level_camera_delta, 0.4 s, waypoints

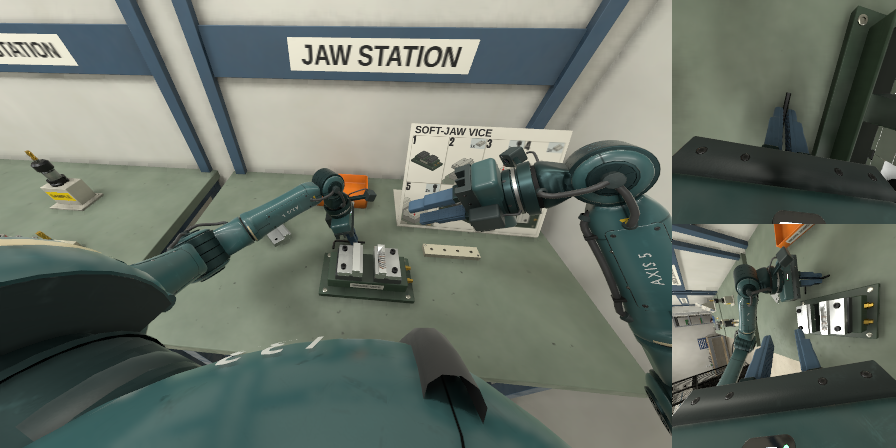R 150 267 287, -70 62 36, 68 74 4, 31. L 52 506 426, 34 94 -2, -7 0 -100, 6. Base. Head 20 46. Camera 521, 0 72 69, 100 0 0

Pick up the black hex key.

R500500500500500500500 L501401499509535494495
